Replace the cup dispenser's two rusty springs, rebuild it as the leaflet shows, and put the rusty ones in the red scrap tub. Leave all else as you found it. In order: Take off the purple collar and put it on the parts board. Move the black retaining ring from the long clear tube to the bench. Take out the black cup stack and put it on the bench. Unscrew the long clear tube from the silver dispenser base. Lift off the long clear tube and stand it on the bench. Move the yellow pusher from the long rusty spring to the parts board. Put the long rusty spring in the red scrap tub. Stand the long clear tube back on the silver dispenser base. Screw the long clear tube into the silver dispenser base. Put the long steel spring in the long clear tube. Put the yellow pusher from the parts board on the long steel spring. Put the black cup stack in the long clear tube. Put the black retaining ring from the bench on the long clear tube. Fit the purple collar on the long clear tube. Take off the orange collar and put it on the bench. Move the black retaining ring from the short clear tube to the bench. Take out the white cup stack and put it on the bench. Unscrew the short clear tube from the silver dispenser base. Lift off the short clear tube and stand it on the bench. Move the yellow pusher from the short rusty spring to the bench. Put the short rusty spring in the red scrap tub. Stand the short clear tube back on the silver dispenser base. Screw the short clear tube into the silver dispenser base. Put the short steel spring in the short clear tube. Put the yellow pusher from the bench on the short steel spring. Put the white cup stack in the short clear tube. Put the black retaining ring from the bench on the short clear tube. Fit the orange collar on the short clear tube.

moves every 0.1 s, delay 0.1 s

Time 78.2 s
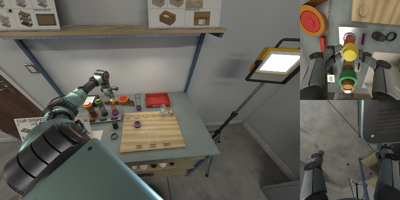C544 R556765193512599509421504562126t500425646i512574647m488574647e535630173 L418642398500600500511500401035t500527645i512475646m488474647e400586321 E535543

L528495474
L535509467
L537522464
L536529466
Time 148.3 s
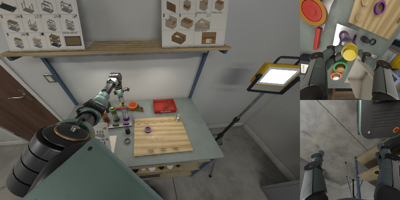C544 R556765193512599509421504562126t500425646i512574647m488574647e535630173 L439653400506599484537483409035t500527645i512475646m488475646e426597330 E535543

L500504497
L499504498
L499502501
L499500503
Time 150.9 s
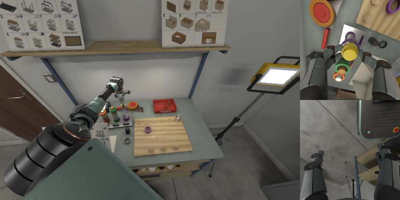C544 R556765193512599509421504562126t500425646i512574647m488574647e535630173 L439656400500600502537502407037t500528645i512475647m488474647e417602323 E535543

L500491498t500504500i500496500m500496500
L499484497t500507500i500490500m500491500
L493479490t500515500i500483500m500484500
L487479482500499500500t500514500i500484500m500485500
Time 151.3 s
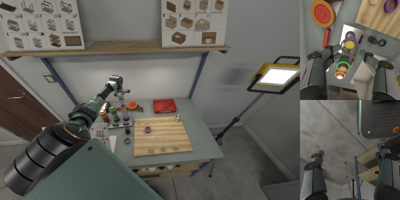C544 R556765193512599509421504562126t500425646i512574647m488574647e535630173 L439652399500600502535502406049t500534645i512468647m488468647e415600323 E535543

L483488471
L484501463499499499500
L492516458498498499500m500498500
L502528459
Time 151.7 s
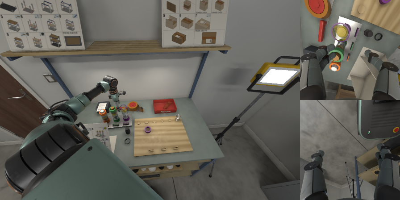C544 R556765193512599509421504562126t500425646i512574647m488574647e535630173 L432650387499600502536502407074t500546645i512455647m488456647e398590317 E535543

L510537464499499499500
L516541469
L521543475
L524542479500499500500
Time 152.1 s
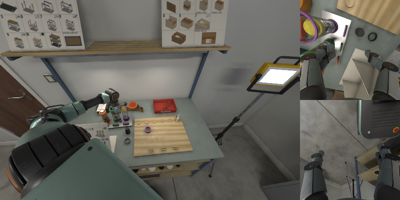C544 R556765193512599509421504562126t500425646i512574647m488574647e535630173 L437666373500600500537500407074t500546645i512455647m488455647e392588310 E535543

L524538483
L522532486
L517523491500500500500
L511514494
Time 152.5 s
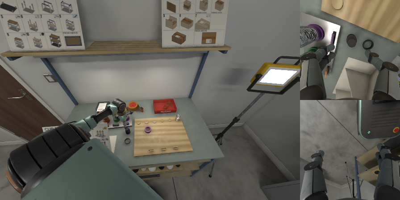C544 R556765193512599509421504562126t500425646i512574647m488574647e535630173 L446682366500600500538500408074t500546645i512455647m488455647e402608302 E535543

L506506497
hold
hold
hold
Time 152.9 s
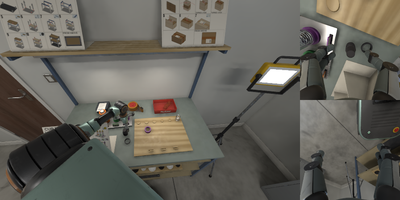C544 R556765193512599509421504562126t500425646i512574647m488574647e535630173 L448685366500600500538500408074t500546645i512455647m488455647e405613300 E535543

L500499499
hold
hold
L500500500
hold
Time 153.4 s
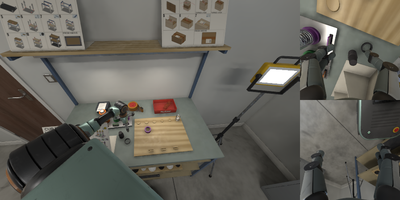C544 R556765193512599509421504562126t500425646i512574647m488574647e535630173 L448685366500600500538500408074t500546645i512455647m488455647e405613300 E535543

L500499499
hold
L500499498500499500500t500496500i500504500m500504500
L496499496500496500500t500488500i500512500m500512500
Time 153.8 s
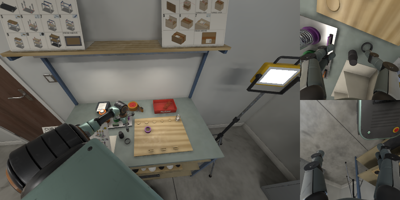C544 R556765193512599509421504562126t500425646i512574647m488574647e535630173 L448685366500600500538500408074t500546645i512455647m488455647e405613300 E535543

L491499492500491500500t500488500i500512500
L485499487500484500500t500498500i500502500m500501500
L481499484500479500500t500494499i500505499m500505499
L481499483500478500500t500499500i500501500m500502500
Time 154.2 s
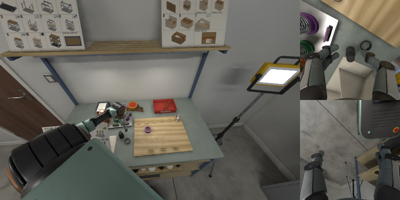C544 R556765193512599509421504562126t500425646i512574647m488574647e535630173 L443685362500600500554500416056t500537645i512464647m488464647e400609299 E535543

L482498484500479500500t500493499i500506499m500506499
L486498487500484500500t500499500i500502500m500502500
L490499491500490500500t500495500i500503500m500504500
L496499495500495500500t500501501i500500501m500500501
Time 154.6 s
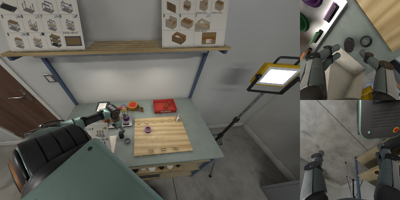C544 R556765193512599509421504562126t500425646i512574647m488574647e535630173 L436685356500600500574500433047t500532645i512468646m488468646e391598298 E535543

L499499498m500499500
hold
Lt500501500
L500500499
L500505500
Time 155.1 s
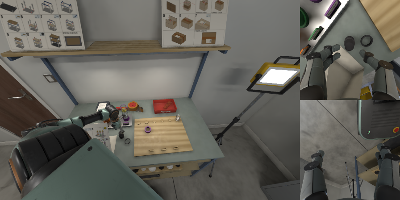C544 R556765193512599509421504562126t500425646i512574647m488574647e535630173 L435685356500600500576500435048t500533646i512468647m488468646e389596298 E535543

L500511500
L501518500
L501523499
L501520499
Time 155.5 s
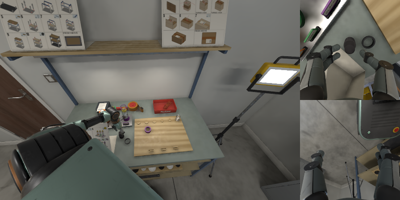C544 R556765193512599509421504562126t500425646i512574647m488574647e535630173 L435691356500600500576500435048t500533646i512468647m488468646e392602296 E535543

L500514499
L500506499
L501502499500500500500
L501499499
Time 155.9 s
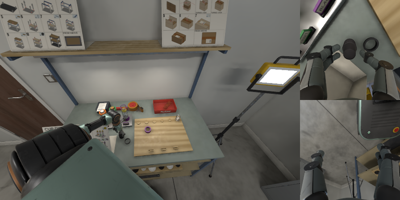C544 R556765193512599509421504562126t500425646i512574647m488574647e535630173 L435696356500600500576500435048t500533646i512468647m488468646e396608293 E535543

hold
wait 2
Lt500491500i500509500m500508500
Lt500488500i500513500m500512500
Lt500488500i500513500m500512500
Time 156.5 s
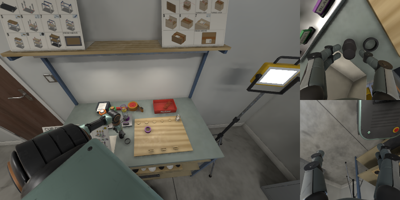C544 R556765193512599509421504562126t500425646i512574647m488574647e535630173 L435696356500600500576500435040t500529646i512472647m488471646e396608293 E535543

Lt500489500m500512500
Lt500499500i500501500m500505500
Lt500497498i500503498m500501499
Lt500493497i500506498m500503498
hold
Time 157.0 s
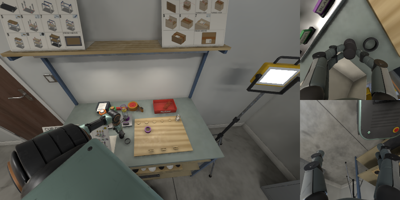C544 R556765193512599509421504562126t500425646i512574647m488574647e535630173 L435696356500600500576500435026t500523646i512480647m488479647e396608293 E535543

Lm500504499
Lm500505499
Lt500493498
Li500506498
hold
L500495500m500505498
L500487500t500492497
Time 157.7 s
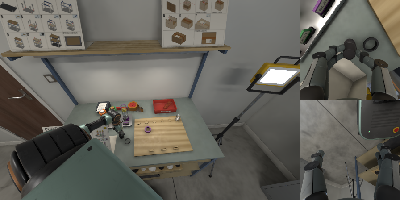C544 R556765193512599509421504562126t500425646i512574647m488574647e535630173 L435696356500600500576500435025t500521646i512480647m488479647e396608293 E535543

L502476503499500500500i500506498
L505465508497500498500
L508457515496500497500i500507498m500506498
L510450520496500497500
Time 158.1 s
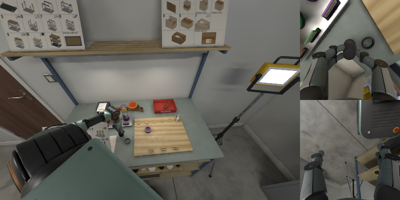C544 R556765193512599509421504562126t500425646i512574647m488574647e535630173 L436687358501600498576498435024t500521645i512480647m488479646e393601298 E535543

L510450523496500497500t500492497
L509450525496500497500t500491497
L508449528496500497500
L507451529496500497500
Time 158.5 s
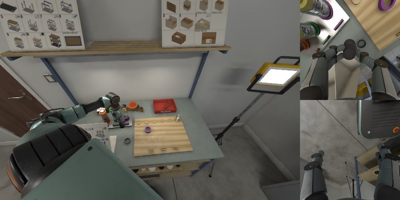C544 R556765193512599509421504562126t500425646i512574647m488574647e535630173 L440666367505600493576491435024t500521645i512480647m488479646e392590309 E535543

L506452533497500497500
L504457535497500498500
L500461539498500498500
L496467542500500497500
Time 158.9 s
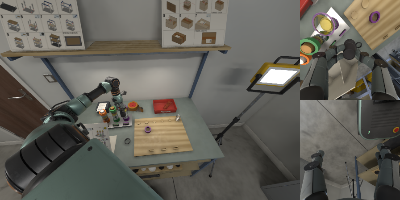C544 R556765193512599509421504562126t500425646i512574647m488574647e535630173 L442646381510599487575484436024t500521645i512480647m488479646e401592318 E535543

L493479540501500498500
L490495533502500499500
L491507522
L494513510
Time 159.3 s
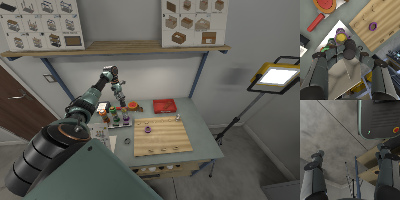C544 R556765193512599509421504562126t500425646i512574647m488574647e535630173 L440638398514598487574481436024t500521645i512480647m488479646e416593328 E535543

L497512502
hold
hold
hold
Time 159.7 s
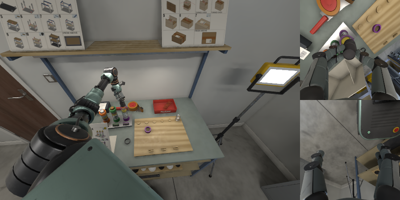C544 R556765193512599509421504562126t500425646i512574647m488574647e535630173 L438642401514598488575482436024t500521645i512480647m488479646e419593330 E535543

L501502499502500501500
L501504499503499501500
L500504499
L499502499
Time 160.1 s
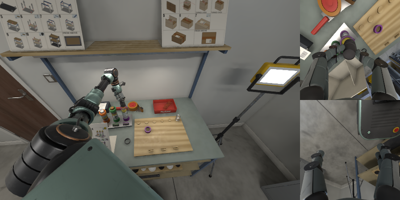C544 R556765193512599509421504562126t500425646i512574647m488574647e535630173 L438643401513599490575484436024t500521645i512480647m488479646e418594329 E535543

L498501501
L496500502
L498499500503500503500
L502499497505500506500
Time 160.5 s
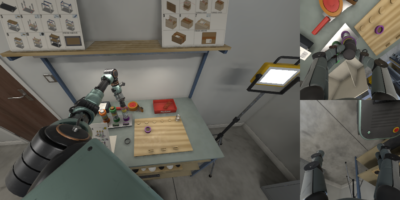C544 R556765193512599509421504562126t500425646i512574647m488574647e535630173 L437645402513599491575484436024t500521645i512480647m488479646e419594329 E535543

L504499495506500507500
L505500494506500507500
L505501494505500506500
L505501494504500504500
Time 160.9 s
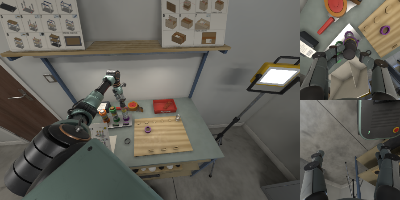C544 R556765193512599509421504562126t500425646i512574647m488574647e535630173 L438645401503600498576496435024t500521645i512480647m488479646e416597326 E535543

L504500496
hold
hold
hold
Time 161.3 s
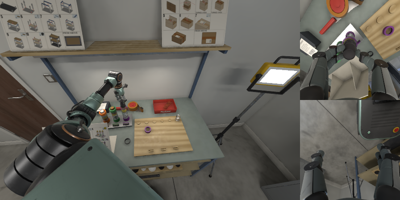C544 R556765193512599509421504562126t500425646i512574647m488574647e535630173 L440646400500600502576501435024t500521645i512480647m488479646e415598324 E535543

L500504498
L500510498
L500516498
L500518499
L500516499
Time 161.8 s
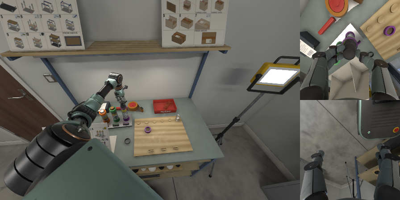C544 R556765193512599509421504562126t500425646i512574647m488574647e535630173 L439650400500600502576501435024t500521645i512480647m488479646e416599324 E535543

L500510499
L501505498501501501500
hold
hold
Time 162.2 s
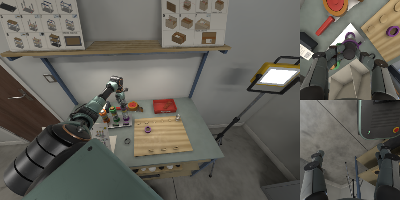C544 R556765193512599509421504562126t500425646i512574647m488574647e535630173 L439655400500600502576502435024t500521645i512480647m488479646e417601323 E535543

hold
L500498499
Lt500494498i500506498m500505498
L500498499500501500500t500498500i500502500m500502500
L500498498500502500500t500501500i500499500m500499500
L500498498500502500500t500502500i500498500m500498500
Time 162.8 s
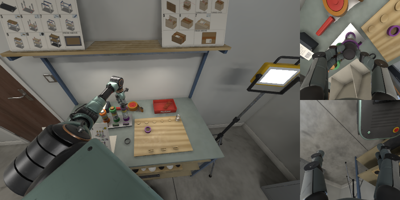C544 R556765193512599509421504562126t500425646i512574647m488574647e535630173 L439655400499600502575502434025t500521645i512480647m488479646e417601323 E535543

L500497498500502500500t500503500i500496500m500497500
L501491499500502500500t500504500i500495500m500496500
L501483498t500512500i500488500m500488500
L500475496500500500500t500515500i500485500m500485500
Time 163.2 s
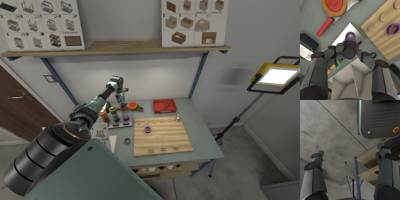C544 R556765193512599509421504562126t500425646i512574647m488574647e535630173 L439654400499600502573502432032t500525646i512476647m488475646e417601323 E535543

L498473491m500489500
L496482480499499500500t500507500m500494500
L495494468498498500500
L497511459
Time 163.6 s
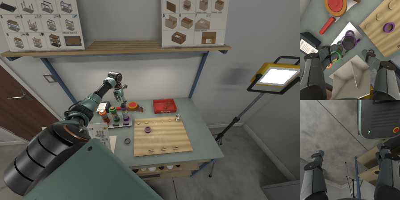C544 R556765193512599509421504562126t500425646i512574647m488574647e535630173 L439645397499600502574502432059t500539646i512462647m488462646e410597322 E535543

L501525455498499499500
L505534455498499499500
L508538458
L510541461499499499500
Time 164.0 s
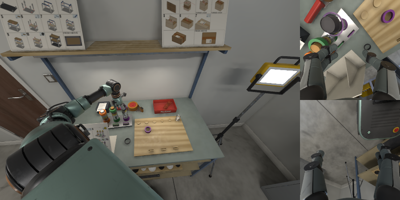C544 R556765193512599509421504562126t500425646i512574647m488574647e536630173 L439654379499600500575501434061t500540646i512462647m488462646e396590314 E535543

L511543463
L512543465
L512545466
L512544468501499500500
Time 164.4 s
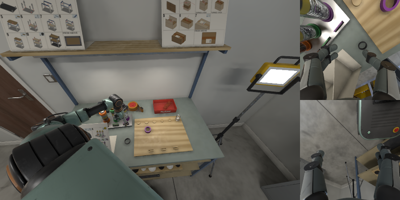C544 R556765193512599509421504562126t500425646i512574647m488574647e535630173 L443673364500600499576499435061t500540646i512462647m488462646e394598304 E535543

L513544468
L512539472501500500500
L510534476
L506525481
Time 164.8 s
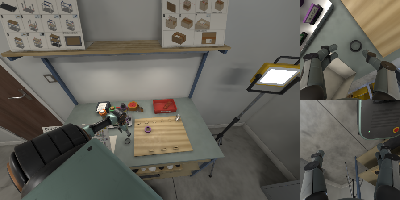C544 R556765193512599509421504562126t500425646i512574647m488574647e535630173 L448692351500600500576500435061t500540646i512462647m488462646e400613291 E535543

L504515487
L502506494
L501502498
hold
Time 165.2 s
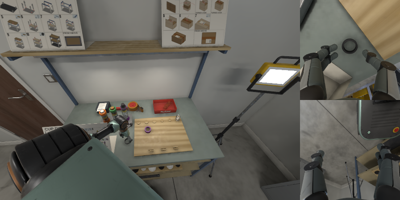C544 R556765193512599509421504562126t500425646i512574647m488574647e535630173 L450699345500600500576500435061t500540646i512462647m488462646e404618285 E535543

hold
hold
hold
L501508499
L501518499
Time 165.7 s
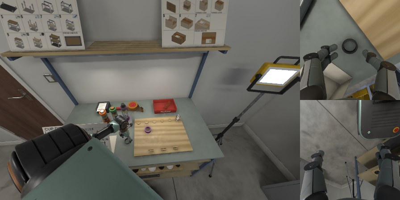C544 R556765193512599509421504562126t500425646i512574647m488574647e535630173 L449700345500600500576500435061t500540646i512462647m488462646e404618284 E535543

L501521499
L500519499
L500511499501500500500
hold
